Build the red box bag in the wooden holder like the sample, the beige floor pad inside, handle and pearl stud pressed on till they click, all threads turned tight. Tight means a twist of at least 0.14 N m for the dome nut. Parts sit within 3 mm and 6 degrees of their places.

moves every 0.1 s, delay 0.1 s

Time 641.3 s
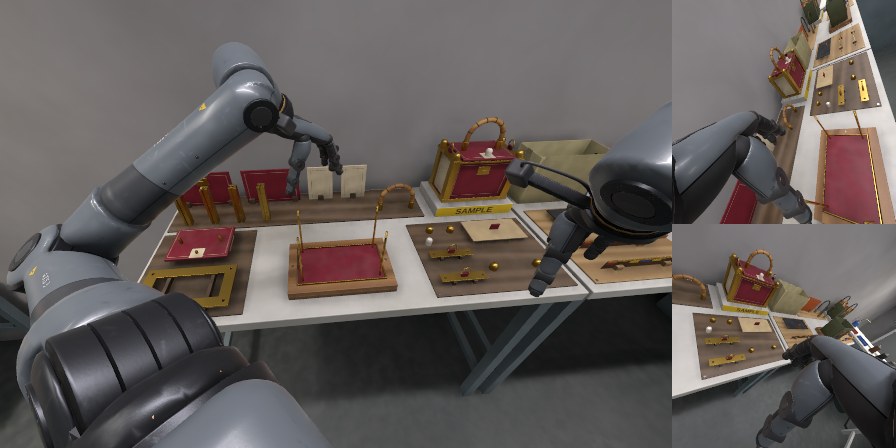C540 R576569317501600501572499570096t517487622i529606624m506607625r482607621e609521226 L489570374501600500429501430096t517513622i529394623m506393625r482393621e408570316 E546541

hold
R500498500 L500498500
R500493500e500493500 L500493500e500493500
R500486500e500485500 L500486500e500485499
R500479499e500479500 L500479499e500479500
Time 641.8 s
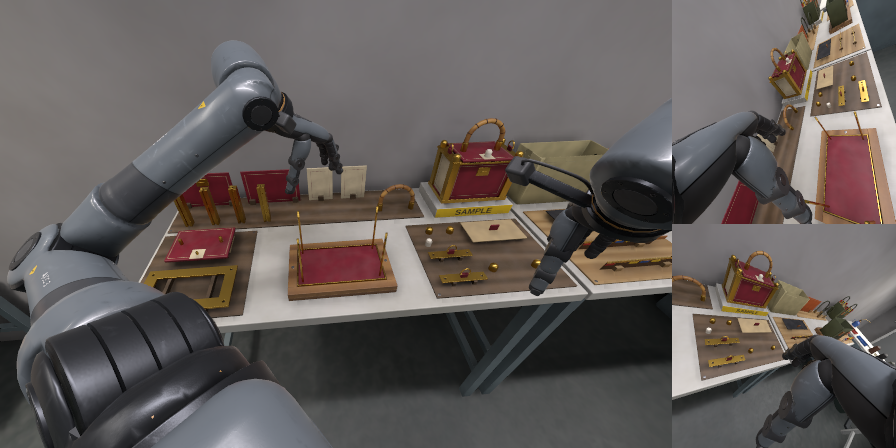C540 R576568317501600501572499570096t517487622i529606624m506607625r482607621e609522225 L489569374501600500429501430096t517513622i529394623m506393625r482393621e408571316 E546541

R500475499e500478500 L500475499e501477501
R500472500e499476500 L500472500e501476502
R500476500e499477500 L500475500e500477501
R500481500e500480500 L500480500e500480500
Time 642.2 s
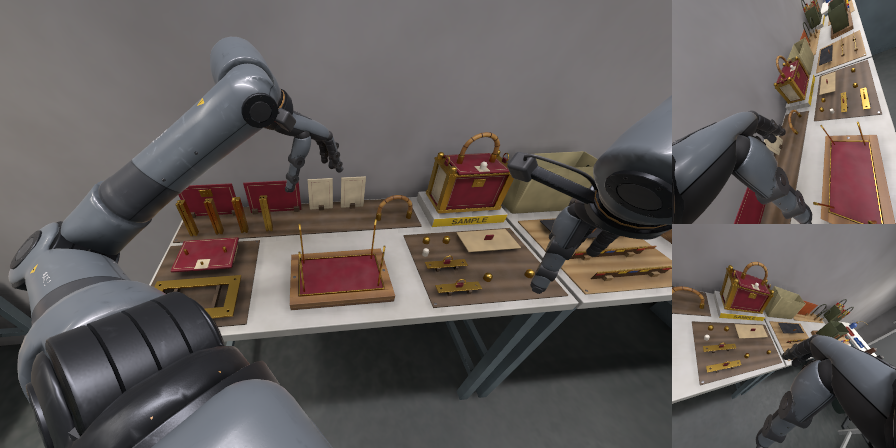C540 R576567317500600501572499570096t517487622i529606624m506607625r482607621e609522226 L489568374501600500429501430096t517513622i529394623m506393625r482393621e408571316 E546541

R500481500e500481500 L500481500e500481500
R500480500e500481500 L500480500e500481500
R500480500e500480500 L500480500e500481500
R500480499e500480500 L500480500e500480500
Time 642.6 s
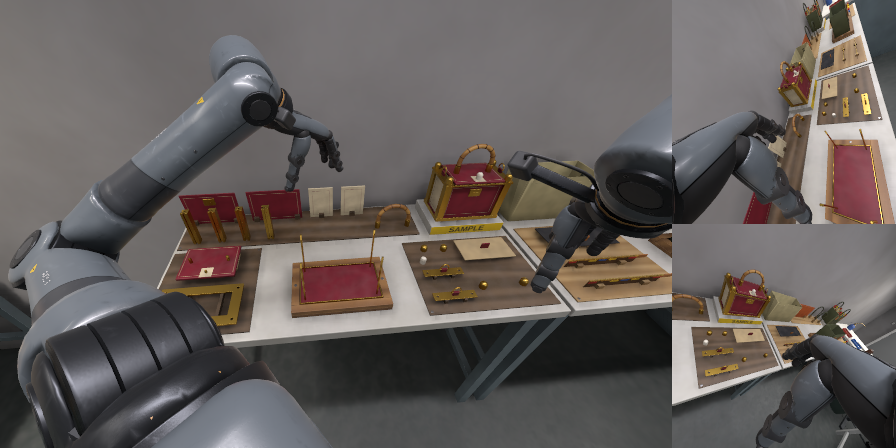C540 R576567317500600501572499570096t517487622i529606624m506607625r482607621e608522225 L489568374501600500429501430096t517513622i529394623m506393625r482393621e408570316 E546541

R500480499e500480500 L500480500e500480500
R500481500e500480500 L500481499e500480499
R500481500e500480500 L500481499e499480499
R500484500e501482500 L500485500e499482498
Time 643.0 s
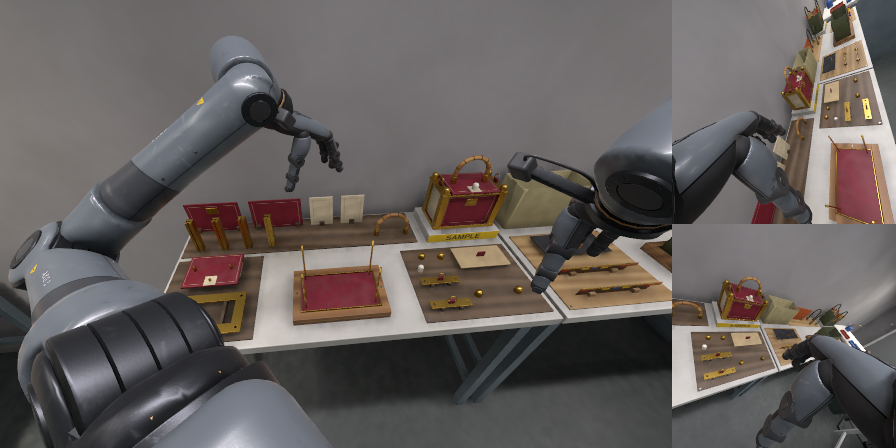C540 R576567317501600501572499570096t517487622i529606624m506607625r482607621e608522225 L489568374501600500429501430096t517513622i529394623m506393625r482393621e408571316 E546541

R500491500e501487500 L500491500e499487498
hold
R500500500 L500500500
hold
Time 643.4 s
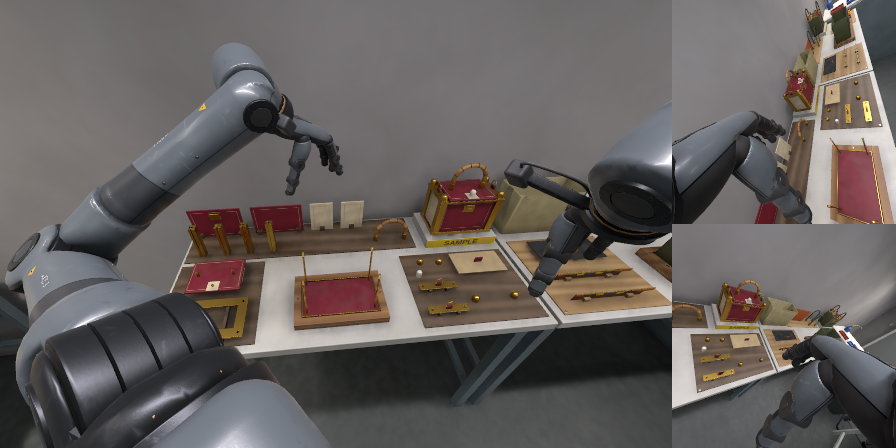C540 R576569317501600501572499570096t517487622i529606624m506607625r482607621e609521226 L489570374501600500429501430096t517513622i529394623m506393625r482393621e407570316 E546541

hold
hold
B502500504
B510500516
B522501535
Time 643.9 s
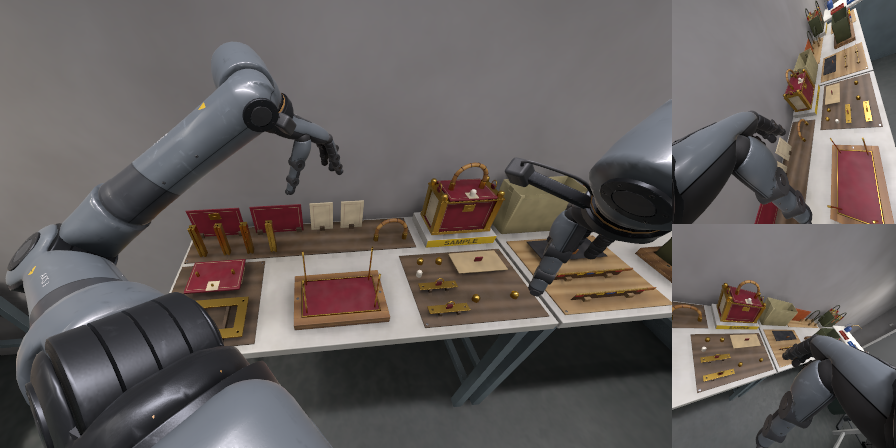C540 R576568317501600501572499570096t517487622i529606623m506607625r482607621e609521226 L489569374501600500429501430096t517513622i529394623m506393625r482393621e408570316 E546541

L501501503 B532502553
R501503506 L501503505 B538502562
L499502504 B540502561
B537502556
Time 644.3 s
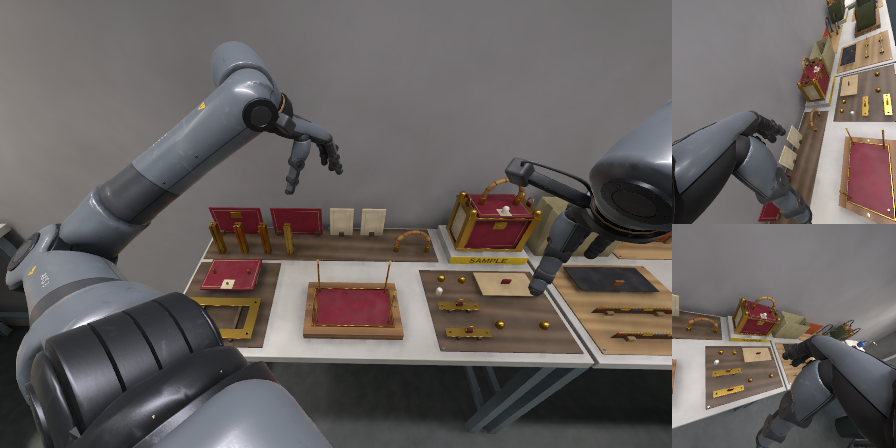C540 R576569318500600501572499570096t517487622i529606623m506607625r482607621e608521226 L489569374501600500429501430096t517513622i529394623m506393625r482393621e407570316 E546541

B529501546
L499498497 B518501528
R499498496 B507500511
L500498496 B502500508
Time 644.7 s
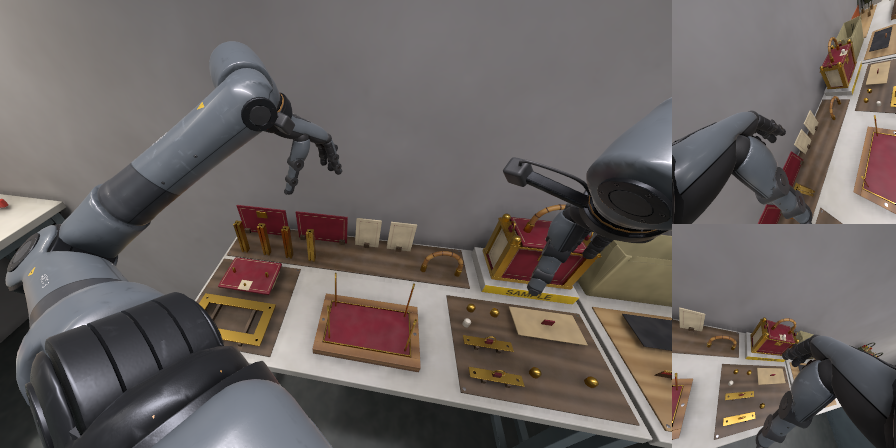C540 R575569317500600500572500570096t517487622i529606623m506607625r482607621e608521225 L489570373501600500429500430096t517513622i529394623m506393625r482393621e407570315 E546541

R500498496 B504500519
R500499499 B509501536
R500501504 B514501550
L499503505 B517501559
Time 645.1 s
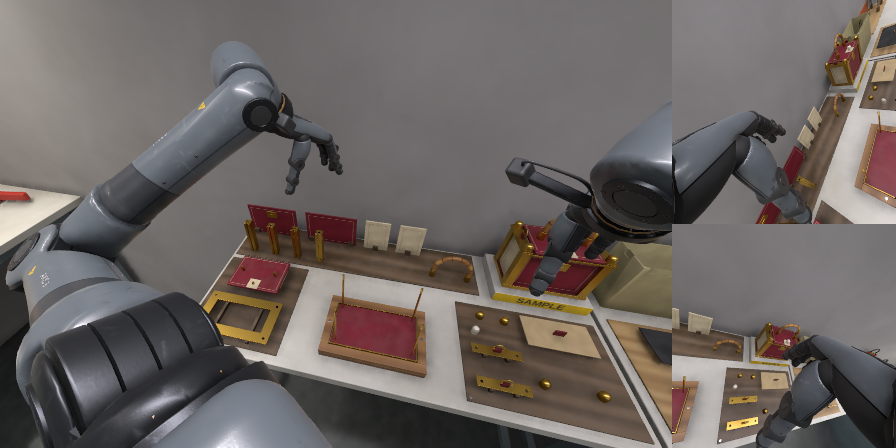C539 R576568318501600501572499570096t517487622i529606623m506607625r482607621e609521227 L489569374501600501429501430096t517513622i529394623m506393625r482393621e407570317 E546541

R499501503 B519501566
L498499499 B520502572
B520502575
B521502575
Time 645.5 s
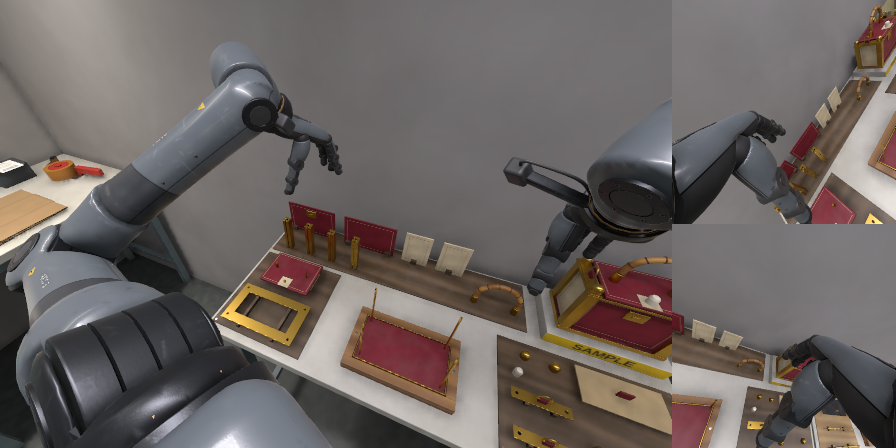C540 R576569318500600501572499570096t517487622i529606623m506607625r482607621e608521226 L489569374501600500429501430096t517513622i529394623m506393625r482393621e407570315 E546541

B521502572
B519502568
B517501561
B515501552
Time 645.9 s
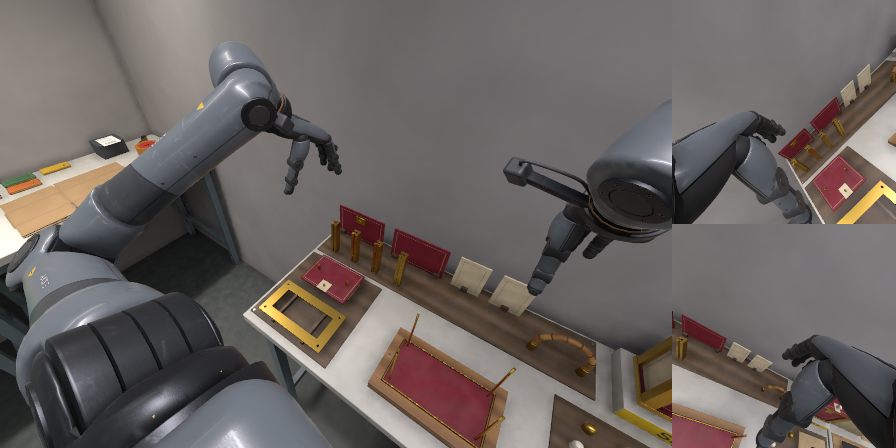C540 R576569318500600501572499570096t517487622i529606623m506607625r482607621e608521225 L489570373501600500429501430096t517513622i529394623m506393625r482393621e407570315 E546541

L500499498 B512501542
B508501530
B504501517
R501499497 L502499499
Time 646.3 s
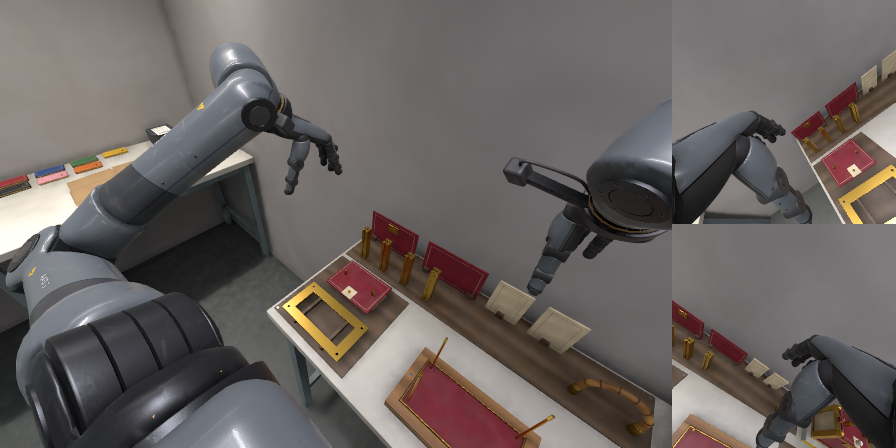C540 R576569318501600501572499570096t517487622i529606623m506607625r482607621e608521226 L489570373501600500429501430096t517513622i529394623m506393625r482393621e407570315 E546541

R501499497
hold
hold
hold
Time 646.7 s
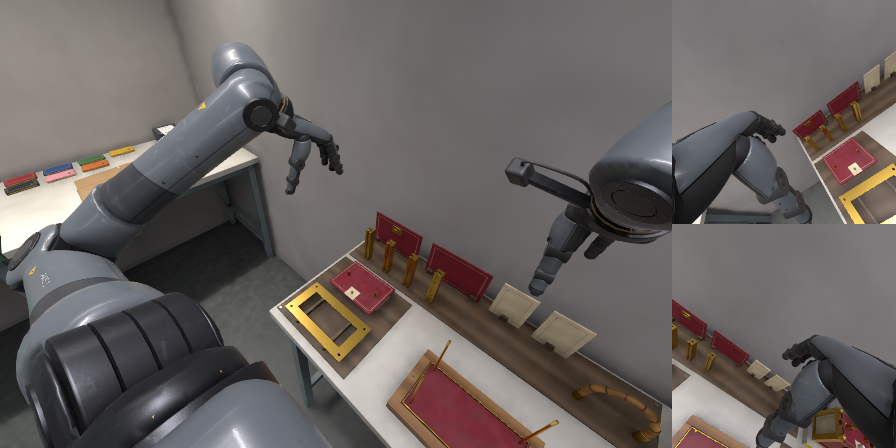C540 R576568317501600501572499570096t517487622i529606623m506607625r482607621e609521226 L489569374501600500429501430096t517513622i529394623m506393625r482393621e407570316 E546541

B500500500 E499500
E484505
E456514
E421525
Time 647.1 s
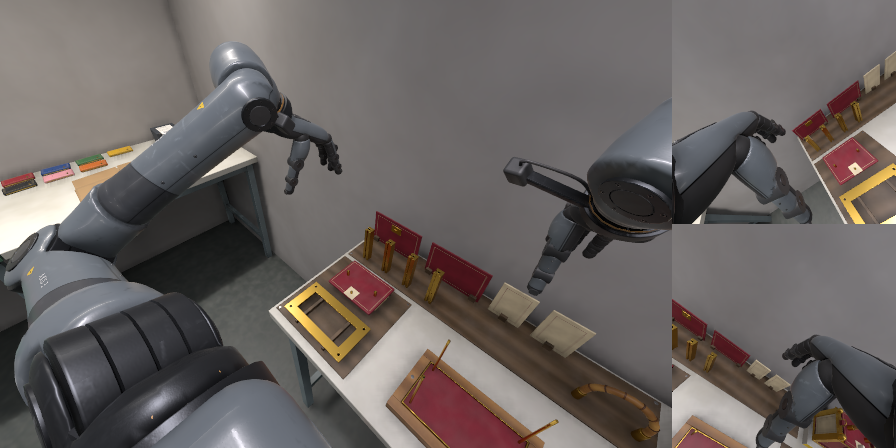C540 R575569318501600501571499571096t517487622i529606623m506607625r482607621e609521227 L487569373501600500430501429096t517513622i529394623m506393625r482393621e406570314 E545541

E392534
E376539
E377539
E395533
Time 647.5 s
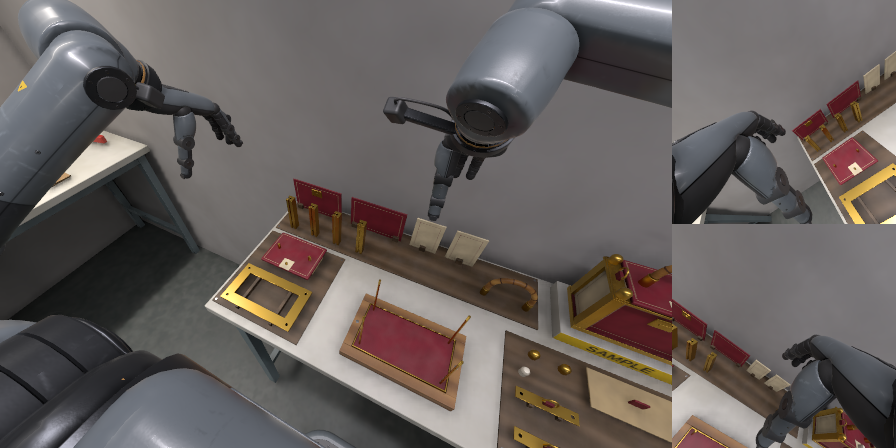C547 R536566342500600501538499593096t517487622i529606623m506607625r482607621e602519271 L434567359501600500462501407096t517513622i529394623m506393625r482393621e382568273 E522548

E427523
hold
hold
hold
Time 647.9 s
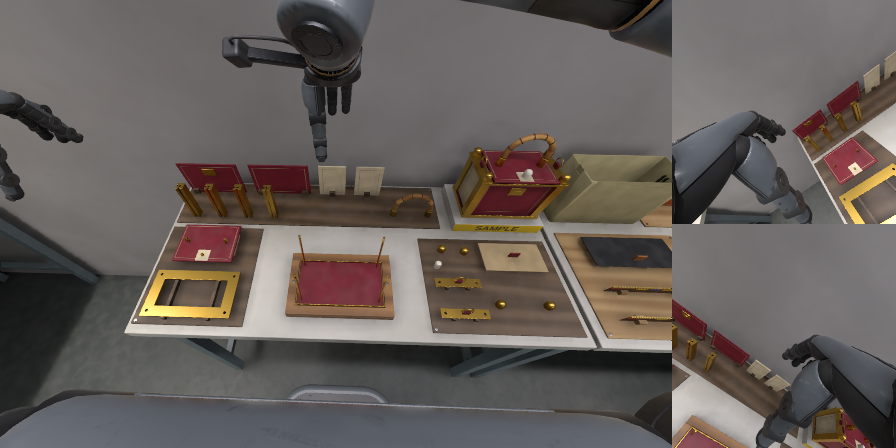C554 R494564349500600501502499600096t517487622i529606623m506607625r482607621e582517307 L393565328501600501499501400096t517513622i529394623m506393625r482393621e375566229 E501555

hold
hold
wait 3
L502500502501500500500
L505500506502501500500
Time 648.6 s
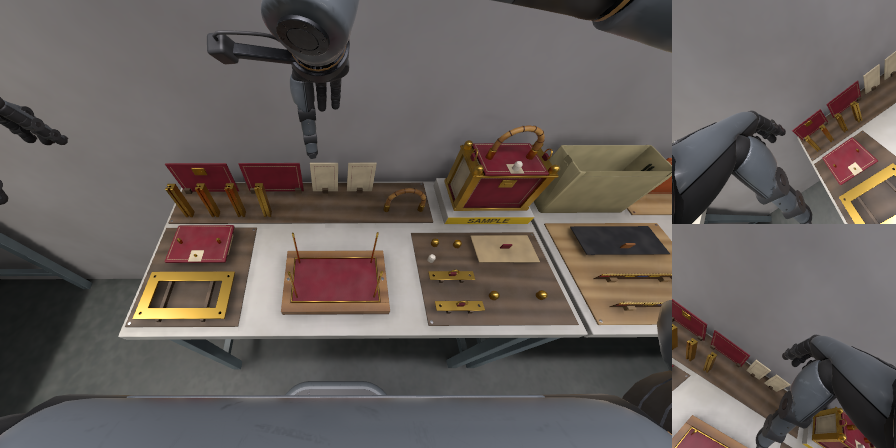C554 R492564349500600501500499600096t517487622i529606623m506607625r482607621e580517309 L391565326501600501500501400096t517513622i529394623m506393625r482393621e375566227 E500555

L508499510502502499500
L511499514503502499500
L514499517505502499500
L517500520506503498500
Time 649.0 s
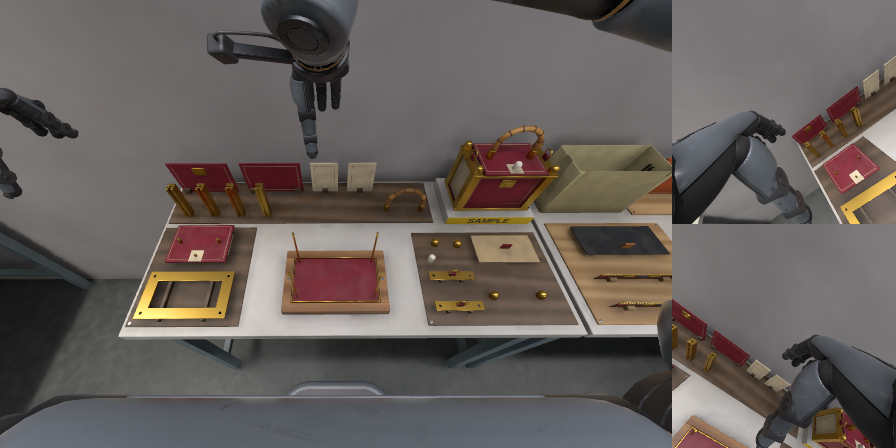C554 R492564349500600501500499600096t517487622i529606623m506607625r482607621e580517309 L394565330501600504498504400096t517513622i529394623m506393625r482393621e375565229 E500555

L521499522507504498500
L524499524508504498500
L527499525508505497500
L531499526509506496500
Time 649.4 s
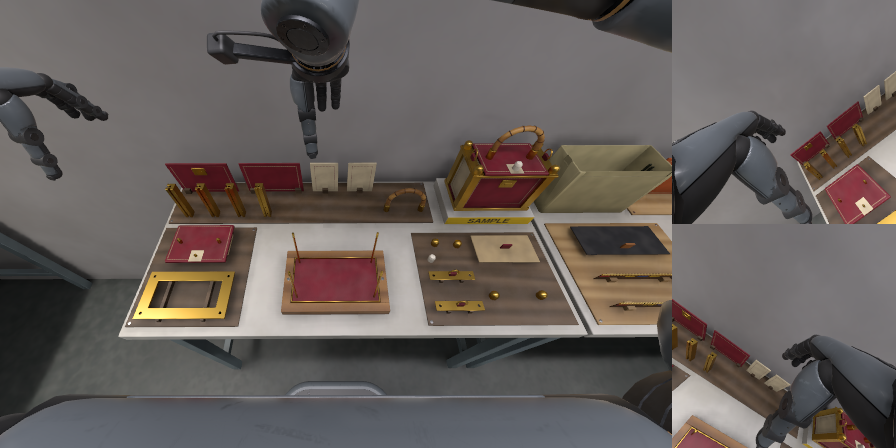C554 R492564349500600501500499600096t517487622i529606623m506607625r482607621e580517309 L403565340504599513493514401096t517513622i529394623m506393625r482393621e374562233 E500555

L534499527509507496500
L536499526510507496500e498487514
L538500524510508495500e498486512
L540501521510509494500e499486513
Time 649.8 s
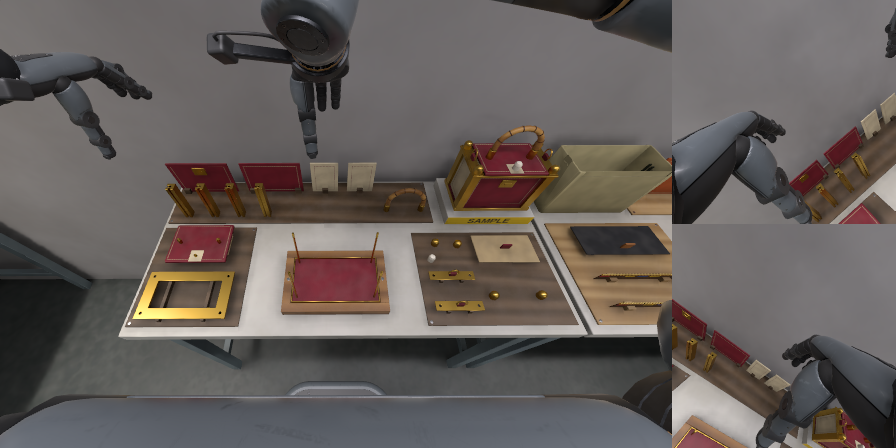C554 R492564349500600501500499600096t517487622i529606623m506607625r482607621e580517308 L417564352511596525485526405096t517513622i529394623m506393625r482393621e373558240 E500555

L541501519510509494500e500486515
L541502515510510493500e500484513
L540503511509511492500e499483510
L538505507508512492500e500482509
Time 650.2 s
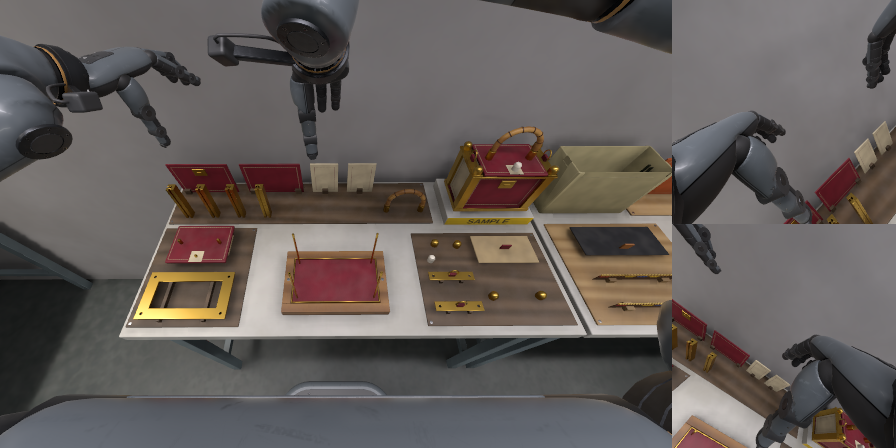C554 R492565349500600501500499600096t517487622i529606623m506607625r482607621e580517309 L435565361523591536475541412096t517513622i529394623m506393625r482393621e373551246 E500555

L536505502507513492500e502481510
L532507497506513491500e502478506
L527507492505513490500e503477504
L522507487504514490500e503476501
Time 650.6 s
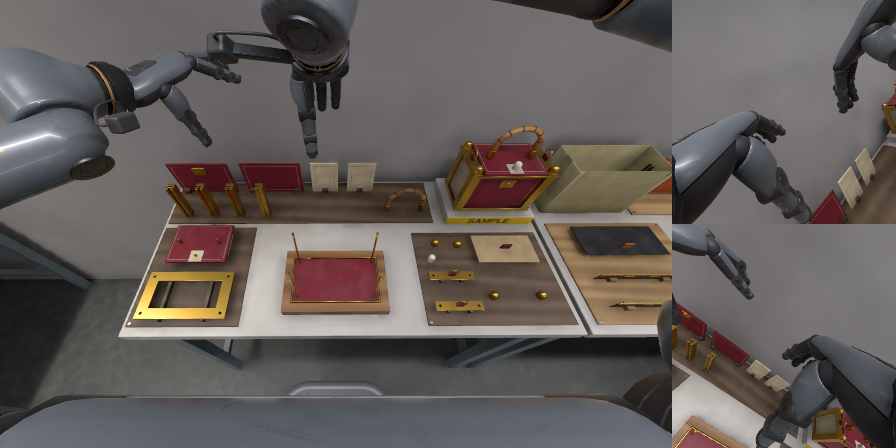C554 R492564349500600501500499600096t517487622i529606623m506607625r482607621e580517308 L451566362539583539465553423096t517513622i529394623m506393625r482393621e373542250 E500555

L516506483504515492500
L510505477506517496500
L507503471516523505500
L506502467532529520500
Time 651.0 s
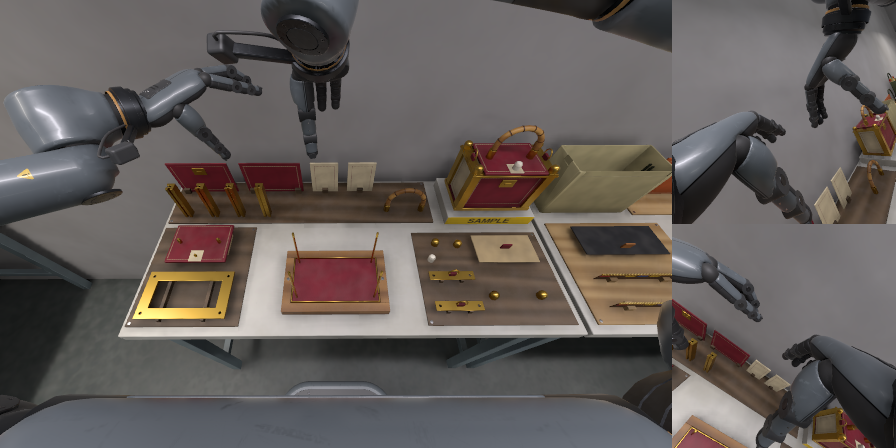C554 R492564349500600501500499600096t517487622i529606623m506607625r482607621e580517308 L459569355556576534455562436096t517513622i529394623m506393625r482393621e375531249 E500555

L507504469545533533500
L508505475553533538500
L507505483555532538500
L506504488555532537500e500497498
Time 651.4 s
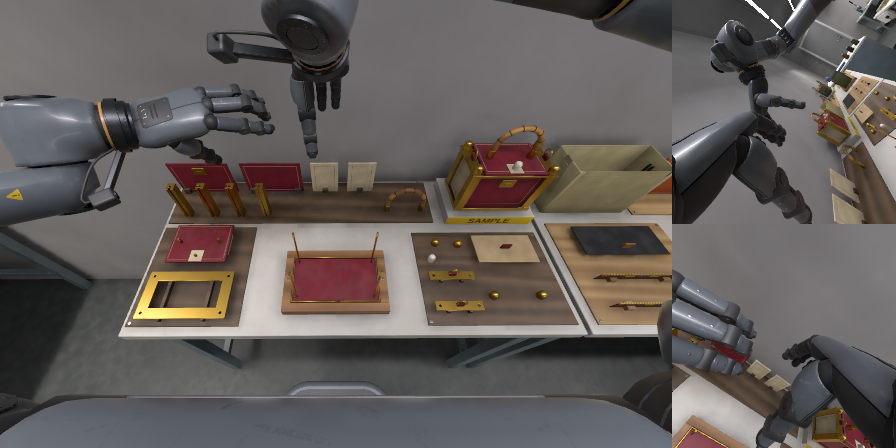C554 R492564349500600501500499600096t517487622i529606623m506607625r482607621e580517309 L461570344544570556414552503096t517513622i529394623m506393625r482393621e377523246 E500555

L506503490555533536500
L506502491554534535500
L505504492552534534500
L505504491549535533500
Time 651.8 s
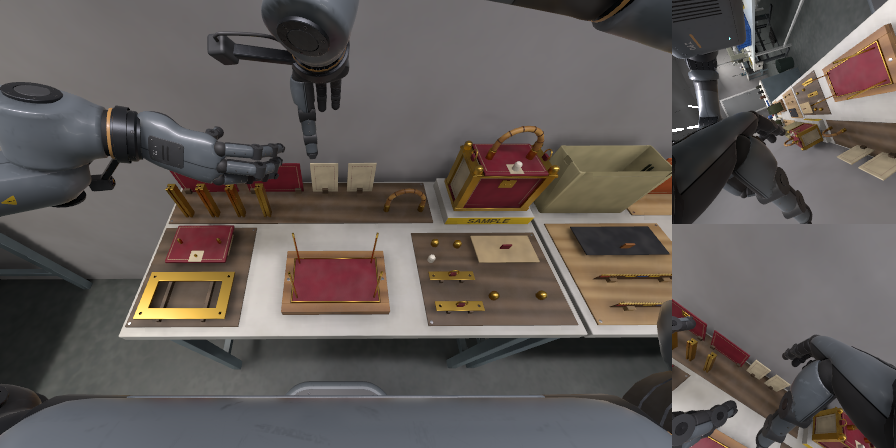C554 R492565349500600501500499600096t517487622i529606623m506607625r482607621e580517308 L464571340549536580423475558096t517513622i529394623m506393625r482393621e377522245 E500555

L504505490547536532500
L501508490544538531500
L499510490542538531500
L497512490539538531500
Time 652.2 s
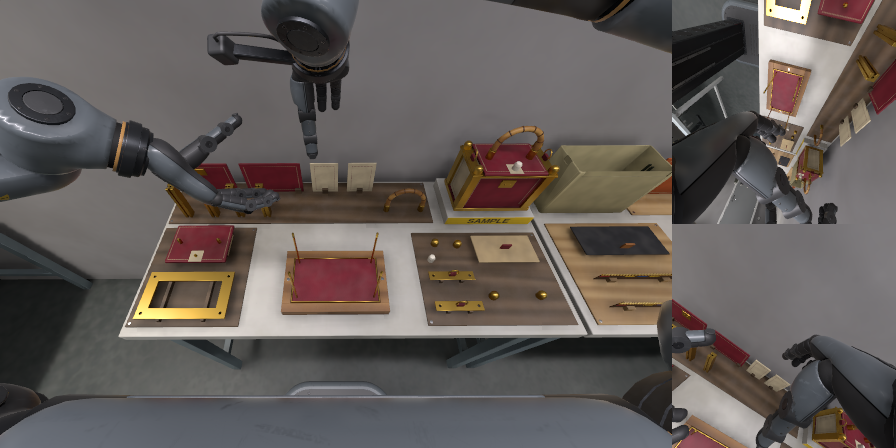C554 R492565349500600501500499600096t517487622i529606623m506607625r482607621e580517309 L466573335578513562482411542096t517513622i529394623m506393625r482393621e378521245 E500555

L495514490536538531500
L491515492533537531500
L488516493530536530500
L486516495527535530500
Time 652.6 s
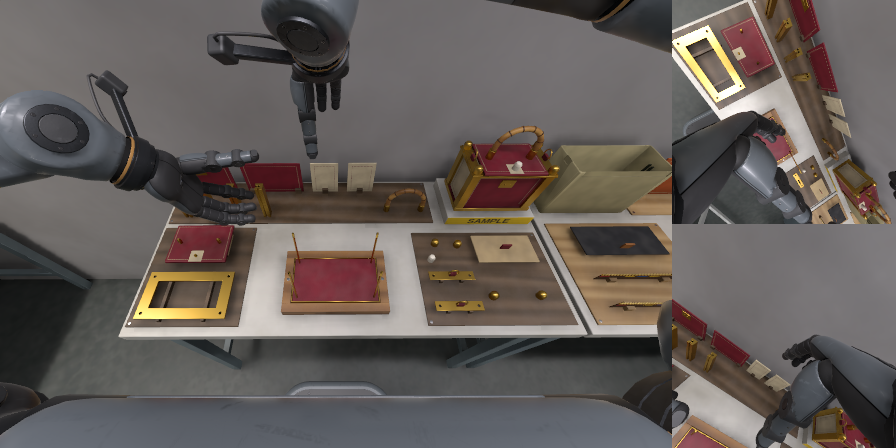C554 R492565349500600501500499600096t517487622i529606623m506607625r482607621e580517309 L465579330592530523535408483096t517513622i529394623m506393625r482393621e378520245 E500555

L483515497524533529500
L481514499521531528500
L479513501519530528500
L479511503517528527500
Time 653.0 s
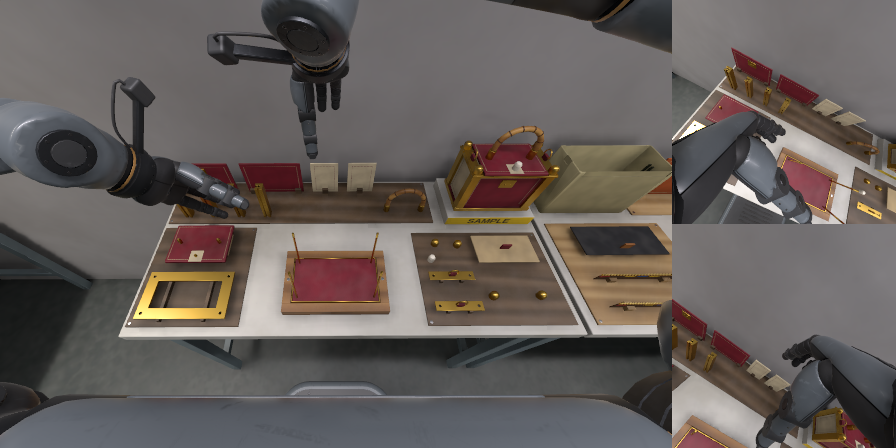C554 R492565349500600501500499600096t517487622i529606623m506607625r482607621e580517309 L457587328576565497546443432096t517513622i529394623m506393625r482393621e379519244 E500555

L478509504515525526500
L479507505513522524500
L479506505511520522500
L480504506509518520500
